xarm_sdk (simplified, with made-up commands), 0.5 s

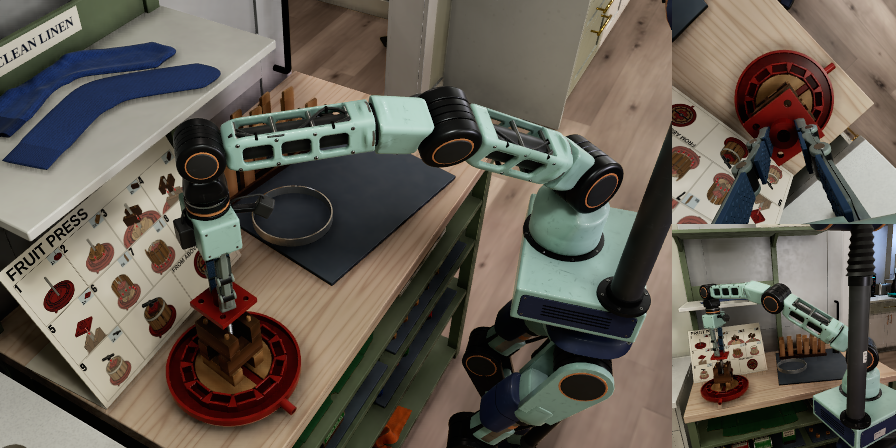R 555 387 224, 0 0 -100, -69 72 -1, 31. Base. Camera 155 1094 1108, 21 -70 -68, -96 -28 0
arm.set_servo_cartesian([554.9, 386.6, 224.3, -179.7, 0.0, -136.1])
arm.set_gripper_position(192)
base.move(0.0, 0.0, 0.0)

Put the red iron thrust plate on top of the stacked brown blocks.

arm.set_servo_cartesian([554.7, 386.7, 213.3, -179.7, 0.0, -136.1])
arm.set_gripper_position(3)
base.move(-0.1, 0.2, 0.0)
